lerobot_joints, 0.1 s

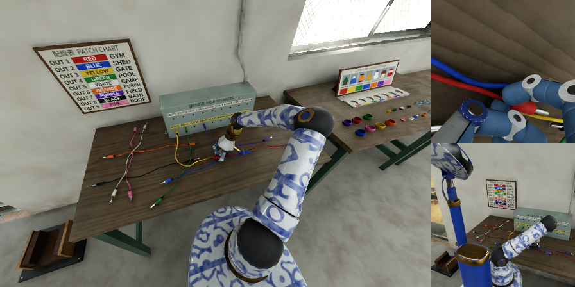R joints 55 57 55 103 -32 49 -86, 504 -42 1, -3 36 -93, -9 93 36, 14, tips 0 28 102, 10 2 130, -6 1 130. Torso joints 483. Base. Camera 15 128 705, 63 -19 -75, -29 -96 0
{"j1.pos": 55.3, "j2.pos": 56.8, "j3.pos": 55.0, "j4.pos": 102.6, "j5.pos": -31.6, "j6.pos": 48.9, "j7.pos": -86.2, "grip.pos": 10, "thumb_x.pos": 0.0, "thumb_y.pos": 28.3, "thumb_z.pos": 101.9, "index_x.pos": 10.1, "index_y.pos": 2.1, "index_z.pos": 130.5, "middle_x.pos": -6.2, "middle_y.pos": 0.6, "middle_z.pos": 129.9, "t1.pos": 483.2, "forward.pos": 0.0, "left.pos": 0.0, "turn_left.pos": 0.0}

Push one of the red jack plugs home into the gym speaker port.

{"j1.pos": 55.5, "j2.pos": 56.5, "j3.pos": 55.3, "j4.pos": 102.6, "j5.pos": -31.3, "j6.pos": 49.3, "j7.pos": -86.3, "grip.pos": 8, "thumb_x.pos": 0.0, "thumb_y.pos": 28.3, "thumb_z.pos": 102.4, "index_x.pos": -2.6, "index_y.pos": -1.8, "index_z.pos": 121.9, "middle_x.pos": 10.3, "middle_y.pos": 1.9, "middle_z.pos": 118.1, "t1.pos": 483.2, "forward.pos": -0.1, "left.pos": 0.0, "turn_left.pos": 0.0}
